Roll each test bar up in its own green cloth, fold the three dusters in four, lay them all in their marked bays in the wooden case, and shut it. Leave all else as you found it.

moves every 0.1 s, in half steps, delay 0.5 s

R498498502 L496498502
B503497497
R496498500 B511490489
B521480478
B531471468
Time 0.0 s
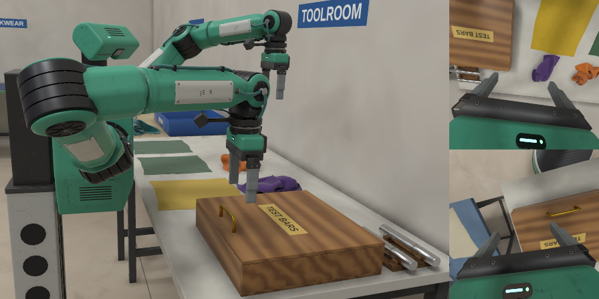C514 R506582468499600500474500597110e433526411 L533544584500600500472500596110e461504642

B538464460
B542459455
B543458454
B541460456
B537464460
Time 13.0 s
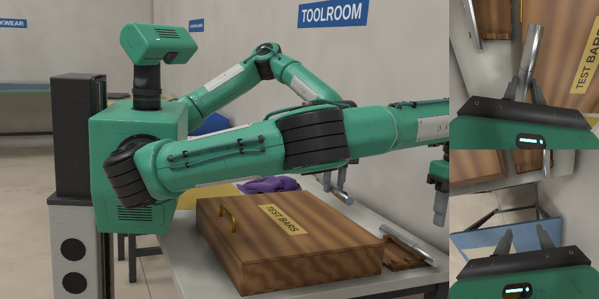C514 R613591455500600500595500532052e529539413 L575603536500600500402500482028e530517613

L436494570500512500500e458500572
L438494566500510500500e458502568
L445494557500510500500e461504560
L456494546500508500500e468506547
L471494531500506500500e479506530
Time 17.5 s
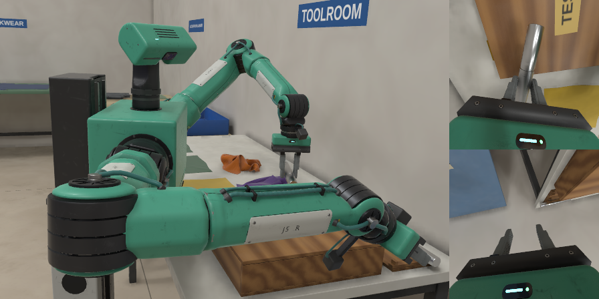C514 R581593430569554548447491585052e458559366 L548603566500600500400500500028e510515645

R510488497512510519500e529548509
R513492489521518532500e535530509
R515492483526524540500e539520509
R514492479526530542500
R512488479526532542500
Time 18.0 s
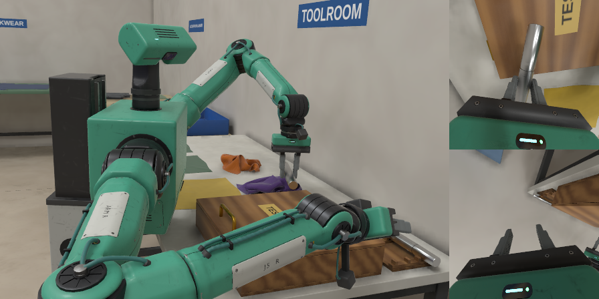C514 R578589443577530557436547561052e456585366 L548604566500600500400500500028e510515645

R512486479528534540500
R512486481527536538500e545504510
R513486485527536538500e547496510
R513490493529536538500e551502513
R514498505529534538500e560504519
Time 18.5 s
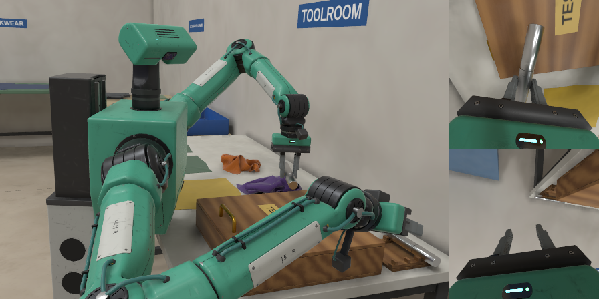C514 R583587440576543550439517578052e465592368 L548603566500600500400500500028e510515645

R518508522532532539500e566502522
R522516540532528541500e573502528
R523524558532524545500e579496533
R523528574528522546500e584488537
R520528585524520546500e584484541
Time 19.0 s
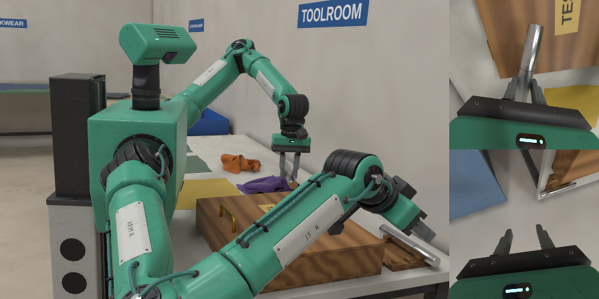C514 R587584435571558538469477592052e476593371 L548603566500600500400500500028e510515645

R516526589520518546500e582480545
R512522587514518545500e579472547
R507520584508520543500e575468550
R505514576504520540500e569458548
R502508568499520536500e563454549
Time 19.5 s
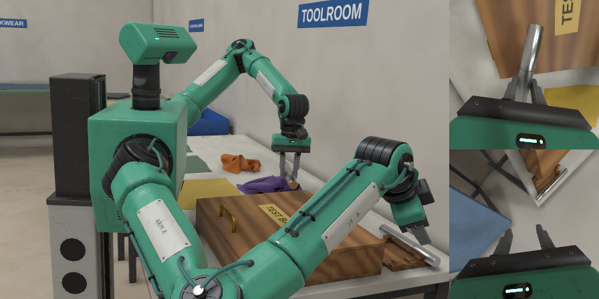C514 R593590447554574541508447585052e495592378 L548603566500600500400500500028e510515645

R499504560495522533500e557454549
R499502554491524531500e551448550 Le502500498
R498498544488524527500e544446548 Le502502500
R497494536488524523500e536446543
R497492530486524519500e532448543
